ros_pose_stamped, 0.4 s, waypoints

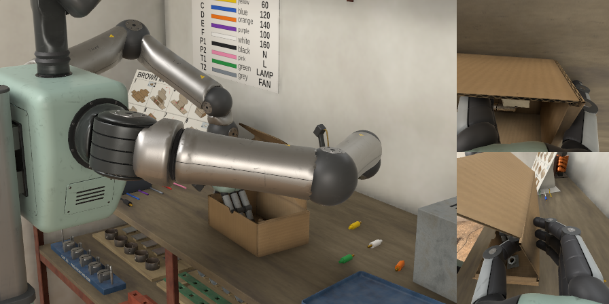R 611 -56 1020, -1 94 -35, 100 1 0, 7, tips 0 -14 144, 23 10 146, 0 11 146, -23 12 146. L 527 93 866, 4 -3 -100, 10 99 -3, 126, tips 0 76 144, 23 -74 147, 0 -73 147, -23 -74 147. Base. Camera -498 -1326 1591, 56 77 -30, 81 -59 -1
right_pose: {position: {x: 0.6114, y: -0.0562, z: 1.0196}, orientation: {x: -0.577, y: -0.584, z: -0.402, w: 0.405}}
right_gripper: {position: 0.0072}
right_thumb: {thumb_x: 0.0000, thumb_y: -0.0142, thumb_z: 0.1436}
right_index: {index_x: 0.0230, index_y: 0.0097, index_z: 0.1456}
right_middle: {middle_x: 0.0000, middle_y: 0.0107, middle_z: 0.1458}
right_ring: {ring_x: -0.0230, ring_y: 0.0116, ring_z: 0.1459}
left_pose: {position: {x: 0.5266, y: 0.0929, z: 0.8663}, orientation: {x: 0.050, y: 0.998, z: -0.015, w: 0.022}}
left_gripper: {position: 0.1261}
left_thumb: {thumb_x: 0.0000, thumb_y: 0.0758, thumb_z: 0.1442}
left_index: {index_x: 0.0230, index_y: -0.0741, index_z: 0.1468}
left_middle: {middle_x: 0.0000, middle_y: -0.0735, middle_z: 0.1475}
left_ring: {ring_x: -0.0230, ring_y: -0.0742, ring_z: 0.1466}
base: {forward: 0.0000, left: 0.0000, turn_left: 0.000}

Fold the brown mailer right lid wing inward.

right_pose: {position: {x: 0.6015, y: -0.0833, z: 1.0180}, orientation: {x: -0.578, y: -0.583, z: -0.401, w: 0.406}}
right_gripper: {position: 0.0118}
right_thumb: {thumb_x: 0.0000, thumb_y: -0.0171, thumb_z: 0.1426}
right_index: {index_x: 0.0230, index_y: 0.0131, index_z: 0.1451}
right_middle: {middle_x: 0.0000, middle_y: 0.0136, middle_z: 0.1461}
right_ring: {ring_x: -0.0230, ring_y: 0.0133, ring_z: 0.1459}
left_pose: {position: {x: 0.5255, y: 0.0942, z: 0.8576}, orientation: {x: 0.050, y: 0.998, z: 0.004, w: 0.023}}
left_gripper: {position: 0.1167}
left_thumb: {thumb_x: 0.0000, thumb_y: 0.0728, thumb_z: 0.1460}
left_index: {index_x: 0.0230, index_y: -0.0618, index_z: 0.1507}
left_middle: {middle_x: 0.0000, middle_y: -0.0715, middle_z: 0.1475}
left_ring: {ring_x: -0.0230, ring_y: -0.0738, ring_z: 0.1464}
